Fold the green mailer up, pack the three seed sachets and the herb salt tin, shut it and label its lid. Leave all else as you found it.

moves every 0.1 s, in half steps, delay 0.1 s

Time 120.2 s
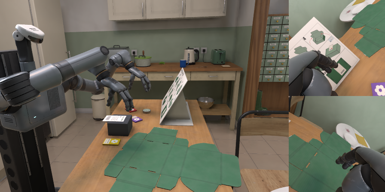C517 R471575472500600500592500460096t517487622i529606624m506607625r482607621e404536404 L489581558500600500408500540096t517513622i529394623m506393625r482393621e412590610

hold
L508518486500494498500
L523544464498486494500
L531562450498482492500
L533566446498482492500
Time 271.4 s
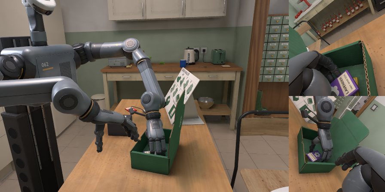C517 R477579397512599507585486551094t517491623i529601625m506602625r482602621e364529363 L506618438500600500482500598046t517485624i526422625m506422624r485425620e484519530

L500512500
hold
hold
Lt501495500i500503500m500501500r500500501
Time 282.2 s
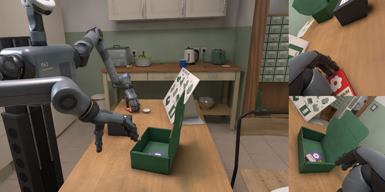C517 R477579397512599508585486551094t517491623i529601625m506602625r482602621e364529363 L474623584500600500449501586080t517500623i528404625m506404624r483408621e419501606

Lt500499500
Lm500505500
L497490503
L497470503m500505500
L500442500t500495500i500502500m500499500r500501500
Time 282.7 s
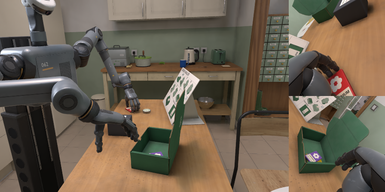C517 R477579397512599508585486551094t517491623i529601625m506602625r482602621e364529363 L474622584500600500449500586078t517501623i528404625m506408624r483408621e419500606

L499420498t500490501i500504501m500500501
L500406494t500489501i500505501m500501500r500502500
L503404490i500505501m500505500
L507420467
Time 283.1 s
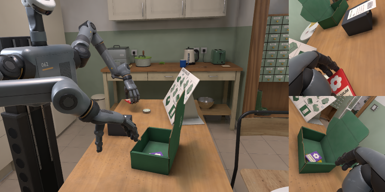C517 R477579397512599508585486551094t517491623i529601625m506602625r482602621e364529363 L474604584500600501449500586075t517497624i528406625m506406625r483409621e410491602

L514440437498502501500r500502500
L519466411498504501500i500504500
L524488401
L524500394500502500500
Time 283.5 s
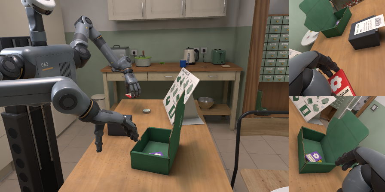C517 R477579397512599508585486551094t517491623i529601625m506602625r482602621e364529363 L477593569500600500450500587072t517496624i528407625m506408625r484410621e406484597

L524502394500504500500
L522502395
L522502395499502498500
L522502395499502498500
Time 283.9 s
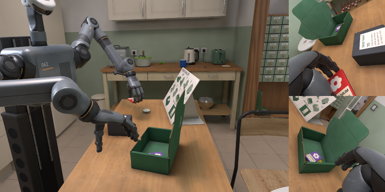C517 R477579397512599507585486551094t517491623i529601625m506602625r482602621e364529363 L482594546499600501452499588071t517496624i528408625m506408625r484410621e415485598

L523502397500504500500t500493500r500502500e572528502
L520500413e563532503
L517498433497502499500
L513498446
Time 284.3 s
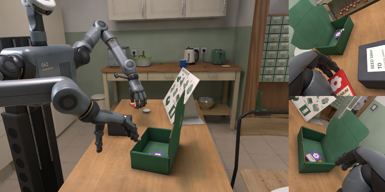C517 R477579397512599507585486551094t517491623i529601625m506602625r482602621e364529363 L487594527499600501454499589071t517495624i528408625m506408625r484411621e429491598

L510500447e539534502
L504500443498504501500t501493500i500504500m500504500e534564517
L509500456e517598534
L516498475500498500500e502614540
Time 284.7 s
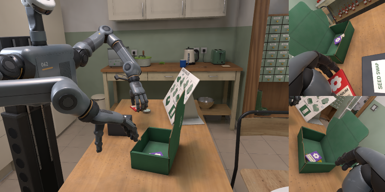C517 R477579397512599508585486551094t517491623i529601625m506602625r482602621e364529363 L488594515499600500456500590070t517495624i528408625m506409625r484411621e438499600

L516498475501496497500e507610525
L511498468e516588509
L507500463
L507500463500502500500
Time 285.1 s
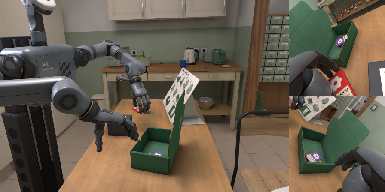C517 R477579398512599507585486551094t517491623i529601625m506602625r482602621e364529363 L491594509500600500455500589069t517495624i528409625m506409625r484411621e440521605

L508500459
L508500454500502500500e531570480
L509502451500502500500e520620469
L509502451e512634459
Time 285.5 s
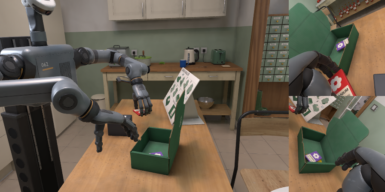C517 R477579397512599507585486551094t517491623i529601625m506602625r482602621e364529363 L492594500500600500456500590069t517495624i528409625m506409625r484411621e446535602

L513502439e517634433
L518500418500502500500e529624408
L521500404e537604389
L520502396500504500500e538576387
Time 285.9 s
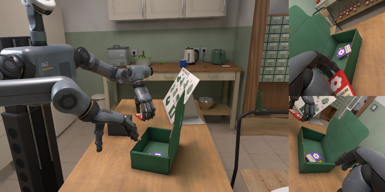C517 R477579397512599507585486551094t517491623i529601625m506602625r482602621e364529363 L496594485499600500457500590069t517494624i528409625m506409625r484411621e450563588

L521500393e534560382
L519500394499504498500t499494500i500503500r500502500e525548381
L519500394e526526389
L520500396499504498500
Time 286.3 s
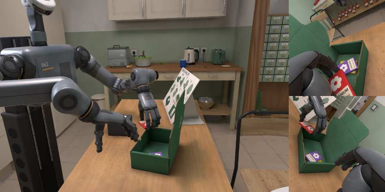C517 R477579397512599507585486551094t517491623i529601625m506602625r482602621e364529363 L501595462499600500459499591069t517495624i528409625m506409625r484412621e458577562

L522502395
L523504397497502499500
L519524420497502499500
L510558458
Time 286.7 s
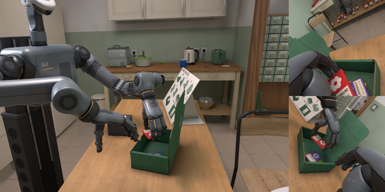C517 R477579397512599507585486551094t517491623i529601625m506602625r482602621e364529363 L505596440499600501461499592069t516495624i528409625m506409625r484412621e465576542

L503578486
L502580499
L501568504
L501552502
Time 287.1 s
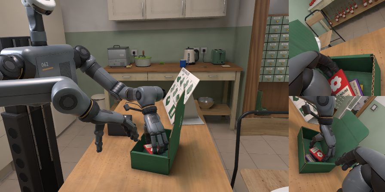C517 R477579397512599507585486551094t517491623i529601625m506602625r482602621e364529363 L506611436499600500461500592069t516495624i528409625m506409625r484412621e462578537

L500536500t501493500
L498526501
L499516503
hold
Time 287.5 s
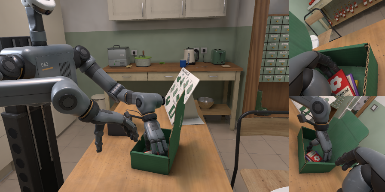C517 R477579397512599508585486551094t517491623i529601625m506602625r482602621e364529363 L506618436500600499461501592069t517495624i528409625m506409625r484411620e460581538

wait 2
Lt500495501i500502501m500502500r500501500
Lt500499500i500501500m500501500
Lt500501500i500499500m500499500r500499500
Lt500501500i500498500m500498500r500498500
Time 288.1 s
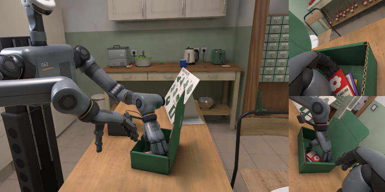C517 R477579397512599508585486551094t517491623i529601625m506602625r482602621e364529363 L506618436500600500461501592070t517496624i528409625m506410625r484411620e460581538

Lt500502500i500497500m500497500r500498500
Lt500502500i500497500m500497500r500497500
Lt500507500i501495500m500494500r499493500
Lt500511500i501491500m500490500r499491500
Li501494500m500492500r499492500
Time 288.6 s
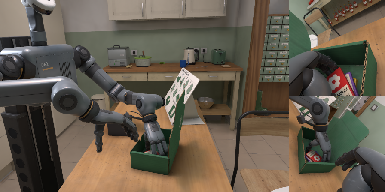C517 R477579397512599508585486551094t517491623i529601625m506602625r482602621e364529363 L506619437500600500461500592078t517499624i528405625m506405625r483407621e460581538

Lm500496500r500495500
hold
hold
hold
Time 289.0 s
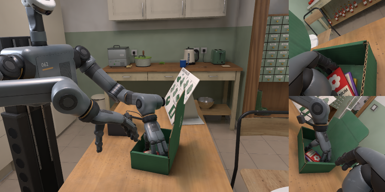C517 R477579397512599508585486551094t517491623i529601625m506602625r482602621e364529363 L506619437500600500461500592092t517508623i528401626m506398625r483399621e460581538

hold
L500492500
L500460500
L500428500
L500414500
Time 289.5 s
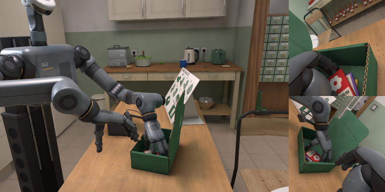C517 R477579397512599508585486551094t517491623i529601625m506602625r482602621e364529363 L506615437500600500461500592092t517508623i528402626m506398625r482398621e460580538

L498414507500502500500
L494424528500504500500
L487436554500508500500
L481452580501512502500
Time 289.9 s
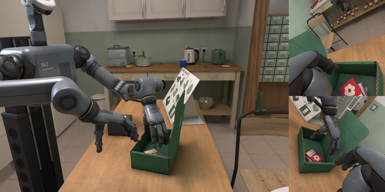C517 R477579397512599508585486551094t517491623i529601625m506602625r482602621e364529363 L506598439500600500463501593092t517508623i528402626m506398625r482398621e465576540

L478464592501514502500
L477468597501514502500
L477468597501514502500
L477470597502514499500
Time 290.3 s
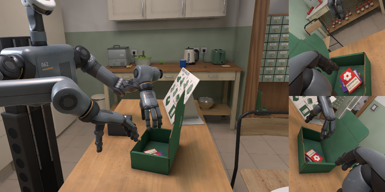C517 R477579397512599508585486551094t517491623i529601625m506602625r482602621e364529363 L501589457500600499471501596092t517508623i528402626m506398625r482398621e462576554

L475470597502514499500
L475470597501516502500
L476470595501516502500
L476470595501514502500e465492559
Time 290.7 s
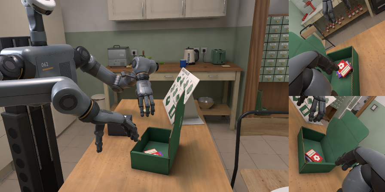C517 R477579397512599508585486551094t517491623i529601625m506602625r482602621e364529363 L496582478501600500482501598092t517508623i528402626m506398625r482398621e456574570

L477468597501514502500e461492556
L477468597501514502500e460488552
L480472587501512502500
L488484552501508502500
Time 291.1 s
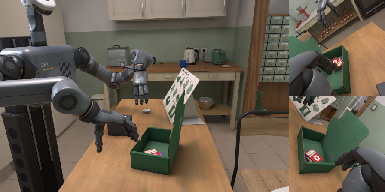C517 R477579397512599508585486551094t517491623i529601625m506602625r482602621e364529363 L491575498501600499492501600092t517508623i528402626m506398625r482398621e448572583

L496496519
hold
hold
hold
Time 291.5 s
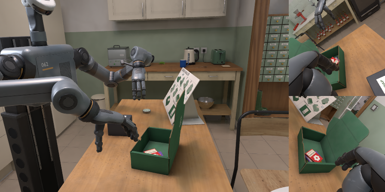C517 R477579397512599508585486551094t517491623i529601625m506602625r482602621e364529363 L489573505500600500496500600092t517508623i528402626m506398625r482398621e445571586

hold
hold
L501500502
hold
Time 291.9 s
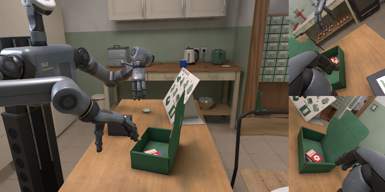C517 R477579397512599508585486551094t517491623i529601625m506602625r482602621e364529363 L489573505500600500496500600092t517508623i528402626m506398625r482398621e445571586

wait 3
L497498497497502499500
L493496492494506500500
L489492487489510500500e497500503
L487486483483512500500e494496507
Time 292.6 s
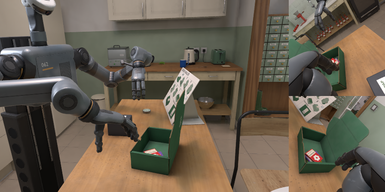C517 R477579397512599508585486551094t517491623i529601625m506602625r482602621e364529363 L489573505500600498498502600092t517508623i528402626m506398625r482398621e444572586

L482482481478514500500e490500506
L478476476472516500500e488502507
L477470473468518500500e488504507
L477462473461518500500e485504506
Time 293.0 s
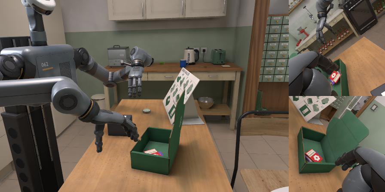C517 R477579397512599508585486551094t517491623i529601625m506602625r482602621e364529363 L485569500499598482508518598092t517508623i528402626m506398625r482398621e443572587

L479454474457518499500e484504508
L482446475453514501500e482502509
L486438480449510502500e480502510
L494430485445506502500e476502511
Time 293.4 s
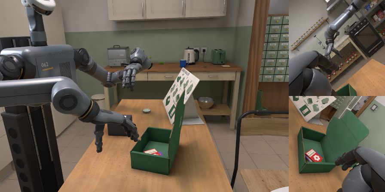C517 R477579397512599508585486551094t517491623i529601625m506602625r482602621e364529363 L480558493496588453520547586092t517508623i528402626m506398625r482398621e439572589

L505426492441500503500e475504512
L517424500440492506500e474504510
L533424509442484510500e472504511
L548432520445478513500e473502513
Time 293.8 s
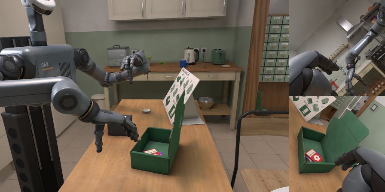C517 R477579397512599508585486551094t517491623i529601625m506602625r482602621e364529363 L481542490494561421519578559092t517508623i528402626m506398625r482398621e434573591

L565444531448470516500e471502513
L582460539453462522500e468502512
L595480547459458528500e468500510
L602508553468454534500e468498510
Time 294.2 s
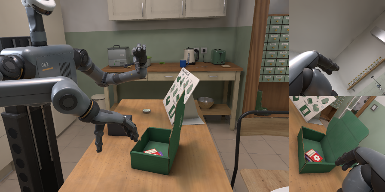C517 R477579397512599508585486551094t517491623i529601625m506602625r482602621e364529363 L495528496507528404499596528092t517508623i528402626m506398625r482398621e428572594

L606536558478452538500e466500511
L603556563484448542500e464510505
L596572566492444546500e459522494
L577586556503448548500e461534481
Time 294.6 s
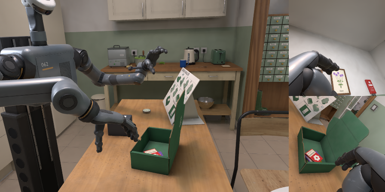C517 R477579397512599508585486551094t517491623i529601625m506602625r482602621e364529363 L518533508535516408466594503092t517508623i528402626m506398625r482398621e422572596

L553564544515456539500
L527528537523468527500e479532474
L506510532528476522500e483524477
L484510525531486520500e481522479
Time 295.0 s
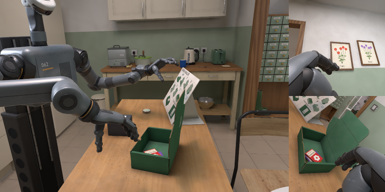C517 R477579397512599508585486551094t517491623i529601625m506602625r482602621e364529363 L531547519555536424441581496092t517508623i528402626m506398625r482398621e416579592

L473514523534492521500e483522479
L462518517534500521500e485520482
L459532528536502522500e482512487
L467556566542498527500e477500502
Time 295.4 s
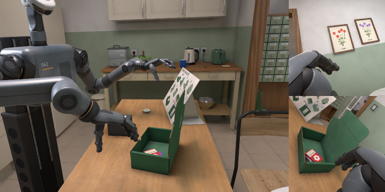C517 R477579397512599508585486551094t517491623i529601625m506602625r482602621e364529363 L526551524551560439430571510092t517508623i528402626m506398625r482398621e412583588

L473572598546494531500e475490514
L471574608545492534500e475484518
L462562602541494534500e477484519
L456550592536498531500e479484517
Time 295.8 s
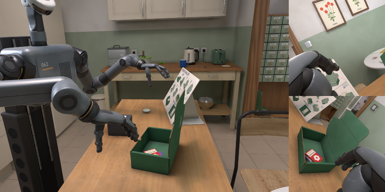C517 R477579397512599508585486551094t517491623i529601625m506602625r482602621e364529363 L518566543537586464416548527092t517508623i528402626m506398625r482398621e406582589

L452540583530500529500e482484515
L452532576528502528500e484484515
L453526567525502525500e485488512
L457518555519502523500e489488511
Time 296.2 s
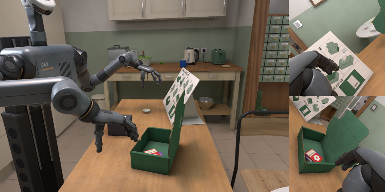C517 R477579397512599508585486551094t517491623i529601625m506602625r482602621e364529363 L507575562517597485409521535092t517508623i528402626m506398625r482398621e402579592

L461512545515502518500e490490508
L469508536512504515500e492492507
L476506526509502512500e496494506
L485504516507502508500e497494503
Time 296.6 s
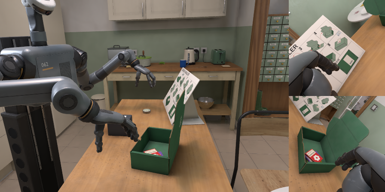C517 R477579397512599508585486551094t517491623i529601625m506602625r482602621e364529363 L498579573504600497408504539092t517508623i528402626m506398625r482398621e399577594

hold
L499500503
hold
hold
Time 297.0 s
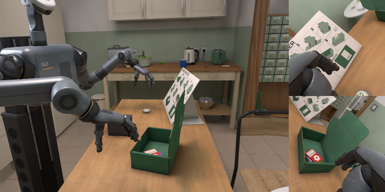C517 R477579397512599508585486551094t517491623i529601625m506602625r482602621e364529363 L496579575500600500408500540092t517508623i528402626m506398625r482398621e398576594

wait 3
L499500498
hold
L499500498
hold
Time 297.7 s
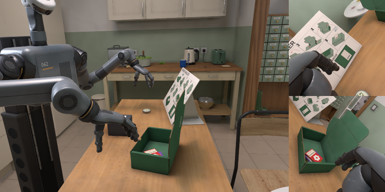C517 R477579397512599508585486551094t517491623i529601625m506602625r482602621e364529363 L496579575500600500408500540092t517508623i528402626m506398625r482398621e398576594

hold
L506536498t500496501i500497499m500502500r500503500
L513574495t500494501i500500499m500505500r501506500
L515592494t500494500i500500499
L514590497500498500500i500499499m500504500
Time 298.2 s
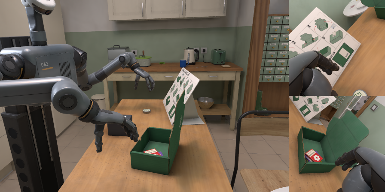C517 R477579397512599508585486551094t517491623i529601625m506602625r482602621e364529363 L497587574500600500408500540088t517506624i528403626m506400625r483401621e397578592

L514590497i500497498
L513582495i500496498
L507550495t500499500i501493498
L501518497t500493501i501496499m500502500
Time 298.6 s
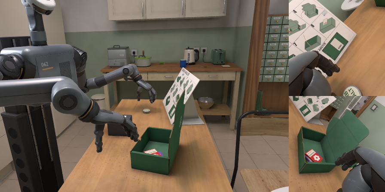C517 R477579397512599508585486551094t517491623i529601625m506602625r482602621e364529363 L501606573500600500408500539081t517502623i528406627m506404625r483404621e394581588

Lt500501500i500497498m500501500
Li500498498
L500502500i500498498m500499500
L502520499i500496498
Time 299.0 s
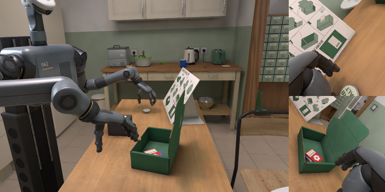C517 R477579397512599508585486551094t517491623i529601625m506602625r482602621e364529363 L501608573500600500408500539079t517501624i528406627m506405625r483404621e393582588

L502540499i500496498
L502548499i500496498
L502548499t500494501i501494499m500502500
L501540497t500487501i500498499m500504500
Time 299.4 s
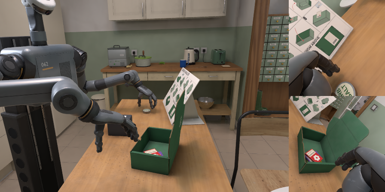C517 R477579397512599508585486551094t517491623i529601625m506602625r482602621e364529363 L501615573500600500408500539081t517502623i528407627m506404625r483404621e392583586

L501530497t500480501i500502500m500506500
L500522500t500505499i500498498m500498500
L500518500t500511499i500497498
Li501494497
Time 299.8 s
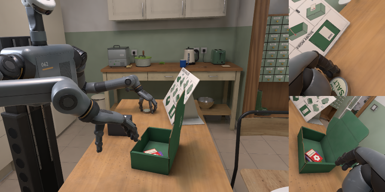C517 R477579397512599508585486551094t517491623i529601625m506602625r482602621e364529363 L502622573500600500408500539063t517489625i527410628m506408625r483404621e392584584

Li501494496
L500506500i501493495m500498500
Li501495497m500498500
Lt500497500i500503500m500502500r500504500
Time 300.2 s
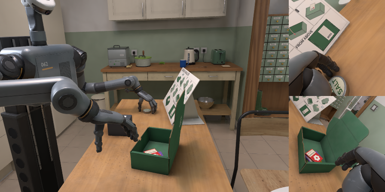C517 R477579397512599508585486551094t517491623i529601625m506602625r482602621e364529363 L502623573501600500408501539081t517502624i528404624m506405624r483404621e391584584

Lt500495500i499511501m500505500r501506500
hold
Lt500495500i499508501m500506501r501506500
Lt500495500i499507501m500506501r501506500
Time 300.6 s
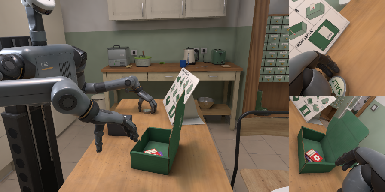C517 R477579397512599508585486551094t517491623i529601625m506602625r482602621e364529363 L502623573501600500408501539074t517500623i527411624m506407624r483409621e391584584

Lt500495500i499507500
Lt500495500r500505500
Lt500495500i500505500m500505500r500505500
Lt500495500i500505500r500505500
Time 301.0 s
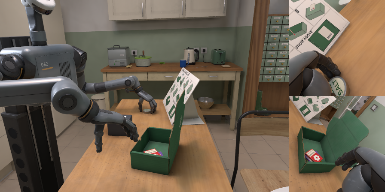C517 R477579397512599508585486551094t517491623i529601625m506602625r482602621e364529363 L502623572501600500408501539064t517495623i527419624m506410625r484415621e392584584

Lt500494500m500505500r500505500
Li500505500m500505500r500505500
Lt500494500i500505500m500505500r500505500
Lm500505500r500505500
